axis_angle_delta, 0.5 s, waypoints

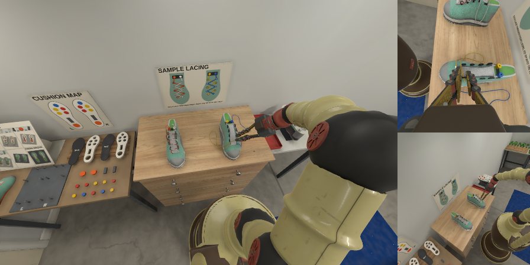R 437 -101 1076, 23 52 -82, 96 1 27, 12. Camera 41 187 1731, 57 -9 -81, -16 -99 0

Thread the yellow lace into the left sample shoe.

position: 0.5 -1.2 -0.2; rotation: 0.98 0.09 0.20 12.6
